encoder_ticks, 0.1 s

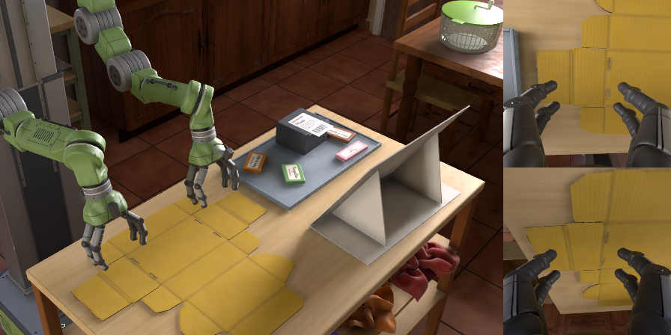R joints -5 -11 65 47 33 -104 -53, 579 -149 76, 26 4 -96, -1 100 4, 90, tips 19 -53 147, 18 53 146, -18 53 147, -18 -53 147. L joints -5 -7 53 59 36 -109 130, 579 151 76, 26 -3 -96, -1 -100 3, 90, tips 18 53 147, 18 -53 147, -18 -52 146, -18 52 147. Torso joints 763. Base. Camera 1498 -717 1068, -55 60 -59, 73 69 3
1989,1922,2790,2586,2428,868,1448,90,19,-53,147,18,53,146,-18,53,147,-18,-53,147,1990,1971,2654,2719,2455,803,3531,90,18,53,147,18,-53,147,-18,-52,146,-18,52,147,763,0,0,2048

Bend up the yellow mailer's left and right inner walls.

1989,1920,2793,2587,2430,863,1448,90,19,-53,147,18,53,147,-18,53,147,-18,-53,147,1990,1968,2658,2720,2457,797,3535,90,18,54,146,18,-53,146,-18,-52,147,-18,52,147,763,0,0,2048
